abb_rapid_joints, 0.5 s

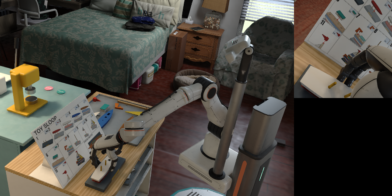R joints -82 29 80 -58 69 58, 268 665 67, 1 -3 -100, 93 36 0, 51, tips 21 31 176, 33 102 178, 9 103 178, -15 61 80, -31 59 73. Torso joints 405. Base. Camera -617 1375 1070, 59 -65 -48, -70 -71 9
MoveAbsJ [-81.7,29.2,79.7,-57.8,68.8,58.2], vmax, fine, tool0;
g_MoveTo 50.7;
Set_thumb [20.9,30.6,176.4];
Set_index [33.5,101.8,178.2];
Set_middle [9.2,103.4,177.8];
Set_ring [-14.7,61.3,79.6];
Set_little [-31.3,59.4,72.5];
Set_torso [405.2];
Set_base [0.0,0.0,0.0];

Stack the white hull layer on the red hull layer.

MoveAbsJ [-81.6,29.4,80.6,-58.0,67.6,59.4], vmax, fine, tool0;
g_MoveTo 56.8;
Set_thumb [21.2,27.9,176.6];
Set_index [33.6,105.5,178.2];
Set_middle [9.3,106.9,177.9];
Set_ring [-15.1,61.8,79.1];
Set_little [-30.6,59.3,72.6];
Set_base [-0.3,0.2,0.0];
